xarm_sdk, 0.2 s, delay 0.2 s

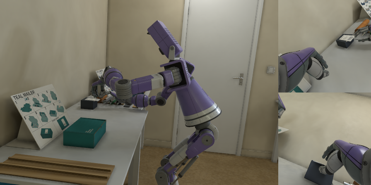R 692 -199 864, 76 49 -43, 46 7 89, 28, tips 15 25 124, 21 68 125, 4 68 125, -13 69 122. L 597 103 961, 5 -11 -99, -98 20 -7, 7, tips 15 -36 124, 21 -58 126, 4 -58 126, -12 -59 122. Base. Camera -126 1619 1314, 27 -95 -19, -96 -28 6
right.set_servo_cartesian([692.0, -199.0, 863.7, 115.9, -10.2, 118.1])
right.set_gripper_position(246)
right.move_thumb(14.9, 25.4, 124.5)
right.move_index(21.0, 68.2, 125.4)
right.move_middle(4.0, 68.2, 125.2)
right.move_ring(-12.5, 69.2, 121.8)
left.set_servo_cartesian([597.3, 103.5, 960.6, -175.8, -5.7, -101.9])
left.set_gripper_position(66)
left.move_thumb(15.3, -35.6, 124.2)
left.move_index(20.8, -58.1, 125.6)
left.move_middle(4.4, -58.1, 125.7)
left.move_ring(-12.3, -58.7, 121.8)
base.move(0.0, 0.0, 0.0)

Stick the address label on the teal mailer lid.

right.set_servo_cartesian([707.9, -196.9, 857.7, 115.3, -10.0, 117.2])
right.set_gripper_position(151)
right.move_thumb(14.9, 30.4, 124.4)
right.move_index(21.0, 63.2, 125.4)
right.move_middle(4.0, 63.2, 125.2)
right.move_ring(-12.5, 63.2, 121.8)
left.set_servo_cartesian([597.4, 103.5, 960.4, -175.9, -5.8, -101.9])
left.set_gripper_position(68)
left.move_thumb(15.4, -35.4, 124.3)
left.move_index(20.7, -57.8, 125.8)
left.move_middle(4.4, -58.2, 125.8)
left.move_ring(-12.3, -59.2, 121.8)
base.move(-0.1, 0.2, 0.0)
